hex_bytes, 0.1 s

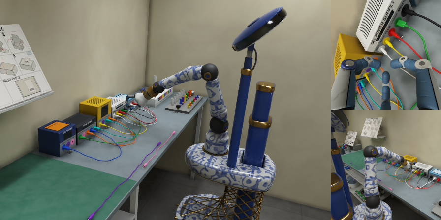R -179 668 1887, -71 66 22, 63 75 -20, 24, tips 0 -20 133, 17 10 133, -17 10 133. Base. Camera 1573, 3 33 94, 100 -8 0

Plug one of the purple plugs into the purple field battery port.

800800800800800800D5180080080080080080080080080080091A7FD
